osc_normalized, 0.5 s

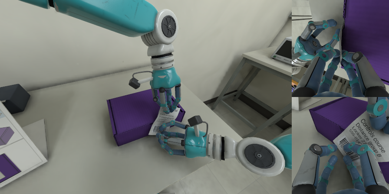R 327 -64 42, 45 81 -39, 48 -58 -66, 22, tips 0 -18 123, 18 0 123, 0 17 123, -17 0 123. L 381 -83 109, -35 -17 -92, 34 89 -29, 2, tips 0 7 124, 9 0 124, 0 -8 125, -10 0 124. Base. Head -3 44. Camera 158 -4 376, 72 -3 -70, -5 -100 0

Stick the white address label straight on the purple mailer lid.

[0.000, 0.000, 0.000, 0.000, 0.000, 0.000, 0.65, 0.000, 0.000, 0.000, 0.000, 0.000, 0.000, 0.000, 0.000, 0.000, 0.000, 0.000, 0.000, 0.000, 0.000, 0.000, 0.000, 0.000, 0.000, 1.00, 0.000, -0.058, -0.049, -0.090, 0.000, -0.070, 0.000, 0.099, -0.073, 0.091, 0.000, -0.071, 0.000, 0.000, 0.000, 0.000, 0.000]
